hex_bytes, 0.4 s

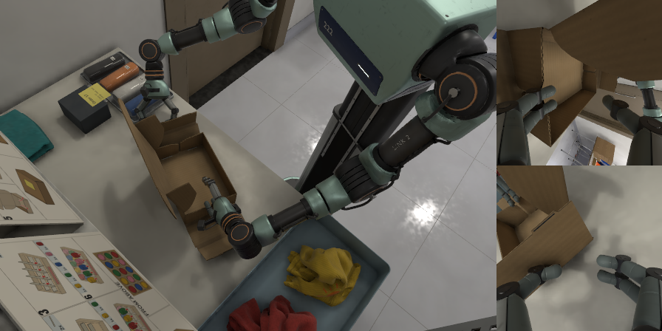R -174 999 724, 10 72 -68, -96 26 13, 46, tips 0 -32 130, 12 31 131, -12 32 131. L 3 972 476, -42 48 77, -22 -88 42, 67, tips 0 43 142, 12 -42 144, -12 -41 144. Base. Camera 1080, 11 86 51, 99 -12 0

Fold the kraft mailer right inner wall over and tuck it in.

8D96EA8857BD8AAB15A178007F38008008008008008008008008008008008008005688008008008008148088007EA7FA800800800
